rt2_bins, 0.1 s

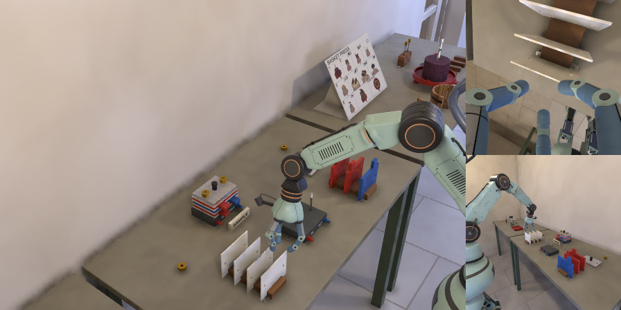R 499 260 172, -3 33 -94, -25 -92 -31, 43, tips 0 -29 147, 25 15 146, -25 15 146. Base. Camera -99 1203 1269, 52 -64 -57, -78 -62 -2

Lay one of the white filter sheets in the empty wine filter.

0 130 131 125 129 133 116 178 128 128 128 128 128 128 128 128 128 128 128 128
